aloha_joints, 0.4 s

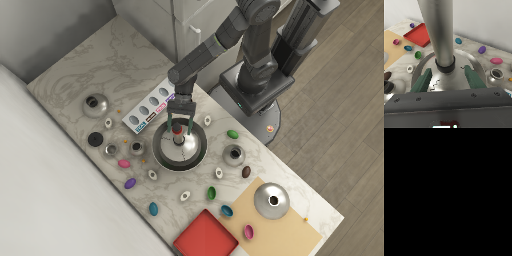R joints 12 22 103 75 47 70, 524 43 184, 59 59 -55, 71 -70 0, 71. Torso joints 412. Camera 672 336 1266, -17 -24 -96, -81 59 0
[0.217, 0.391, 1.803, 1.316, 0.820, 1.214, 0.64, 0.412]

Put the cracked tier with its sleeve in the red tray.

[0.152, 0.459, 1.777, 1.386, 0.775, 1.165, 0.61, 0.412]
